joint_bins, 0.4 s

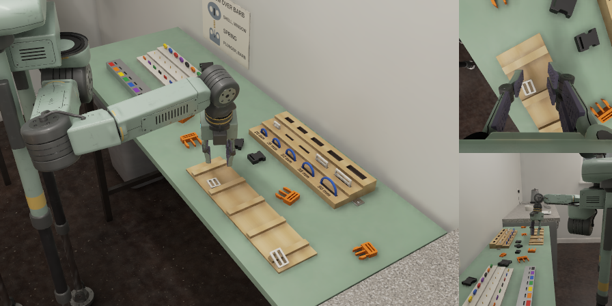R joints 100 100 -81 116 -64 87 -63, 562 -220 69, 5 26 -97, 98 -18 1, 39. Torso joints 588. Base. Camera 306 -1285 901, 21 77 -60, 97 -26 0

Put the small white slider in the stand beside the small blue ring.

130 135 127 143 103 137 91 83 128 128 128 128
